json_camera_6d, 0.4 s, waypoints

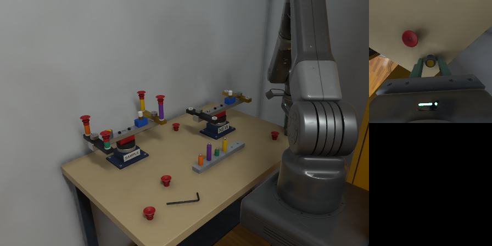R 404 27 1194, 2 90 44, 3 -44 90, 39. Base. Camera 1380, -2 -90 -44
{"arm": {"position": [0.404, 0.027, 1.194], "rotation": [-0.999, 0.008, 0.032, 0.025, -0.442, 0.896], "gripper": 0.039}, "base": [0.000, 0.000, 0.000]}

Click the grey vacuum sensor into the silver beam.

{"arm": {"position": [0.404, 0.027, 1.194], "rotation": [-0.999, 0.011, 0.033, 0.025, -0.444, 0.895], "gripper": 0.000}, "base": [0.000, 0.000, 0.000]}
